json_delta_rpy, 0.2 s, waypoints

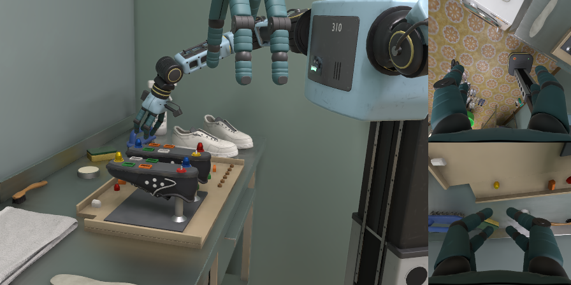R 467 -518 1043, 32 -22 -92, 56 83 0, 21, tips 18 -19 131, 19 19 131, -19 19 131, -19 -19 131. L 430 388 1362, 0 0 -100, 0 -100 0, 112, tips 19 66 131, 19 -66 131, -19 -66 131, -19 66 131. Base. Camera 574 853 1413, -23 -93 -28, -97 23 3

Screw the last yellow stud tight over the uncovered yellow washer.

{"right": {"position": {"x": 6.0, "y": -7.2, "z": -31.5}, "rotation": {"roll": -1.2, "pitch": -2.9, "yaw": 29.0}, "grip": 0.18, "thumb": {"thumb_x": 0.0, "thumb_y": 0.4, "thumb_z": 0.1}, "index": {"index_x": 0.0, "index_y": -0.1, "index_z": 0.0}, "middle": {"middle_x": 0.0, "middle_y": -0.1, "middle_z": 0.0}, "ring": {"ring_x": 0.0, "ring_y": -0.2, "ring_z": 0.1}}, "left": {"position": {"x": 0.0, "y": -0.1, "z": 0.0}}, "base": {"forward": -0.1, "left": -0.1, "turn_left": 0.0}}
